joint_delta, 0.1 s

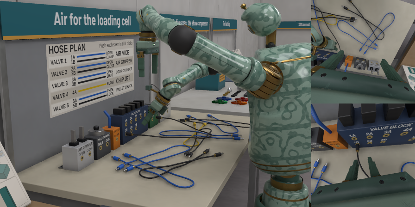R joints 100 10 -105 83 -144 74 56, 627 10 105, 58 10 -81, 16 -99 0, 28. L joints 133 37 -99 84 161 -129 94, 517 218 360, 0 0 -100, 0 100 0, 110. Torso joints 274. Base. Camera -88 1547 532, 39 -90 -20, -92 -40 0

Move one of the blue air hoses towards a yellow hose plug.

R520602515587610443328500 B500500500
